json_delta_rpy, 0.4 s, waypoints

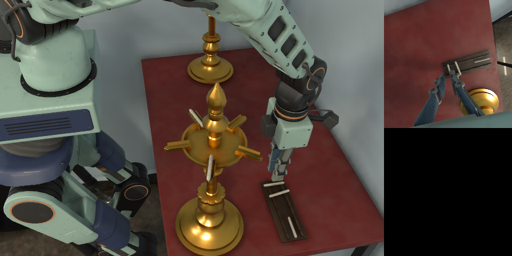R 472 -152 786, 0 0 -100, -2 -100 0, 16. Base. Camera 193 -650 1466, 12 69 -71, 99 -17 0

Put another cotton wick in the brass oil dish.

{"arm": {"position": {"x": 2.5, "y": -5.8, "z": -33.5}, "rotation": {"roll": 0.0, "pitch": 0.2, "yaw": 1.2}}, "base": {"forward": -0.1, "left": -0.1, "turn_left": 0.0}}
